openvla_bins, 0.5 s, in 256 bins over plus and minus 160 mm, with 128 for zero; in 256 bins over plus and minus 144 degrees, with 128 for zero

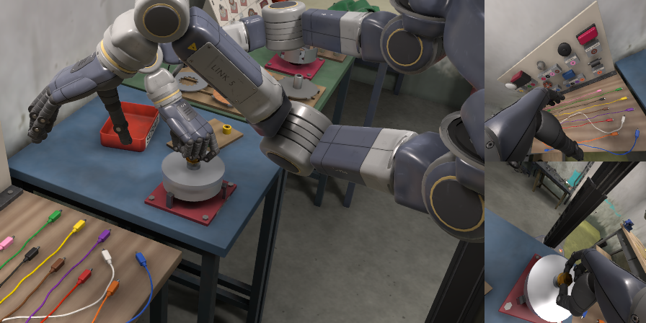R -104 -4 1198, -10 81 58, 87 35 -34, 9, tips 17 30 107, 21 63 108, 6 45 63, -10 43 56, -22 42 51. L -227 -42 822, -9 81 58, 99 12 -1, 96, tips 15 12 123, 21 -106 124, 4 -106 125, -13 -107 122, -28 -104 102. Base. Camera 803, 9 -81 -58

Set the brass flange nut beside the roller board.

129 128 129 128 126 127 0 129 127 128 129 129 129 128 128 128 128 128 128 128 128 128 128 128 128 128 128 128 255 128 128 128 128 128 128 128 128 128 128 128 128 128 128 128 128 128 128
